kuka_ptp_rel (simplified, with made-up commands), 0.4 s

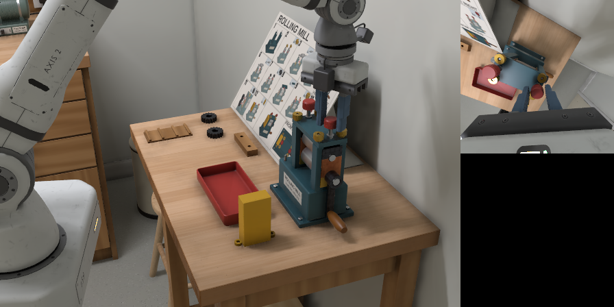R joints -15 30 85 0 64 -31, 628 148 1074, 1 0 -100, 72 -69 0, 32. Torso joints 528. Base. Camera 396 -794 1551, 4 87 -49, 100 -6 -3

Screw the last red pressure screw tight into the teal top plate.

PTP_REL {A1 -0.03, A2 0.03, A3 -0.13, A4 0.03, A5 0.12, A6 -51.32}
